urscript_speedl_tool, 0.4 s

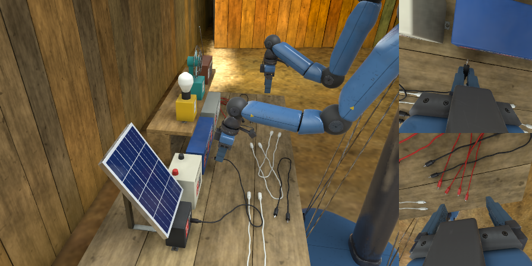R 343 615 1481, 0 100 0, 17 0 99, 94. L 75 698 983, -24 97 4, 17 0 99, 12. Base. Camera 769, 0 51 86, 100 1 0

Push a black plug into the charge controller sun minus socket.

speedl(in_tool([0.000, 0.000, 0.000, 0.00, 0.00, 0.00]), a=5) # right
rq_move(0) # right
speedl(in_tool([0.014, 0.083, 0.053, 0.00, -0.02, -0.02]), a=5) # left
rq_move(255) # left
set_base([0.000, 0.000, 0.000])
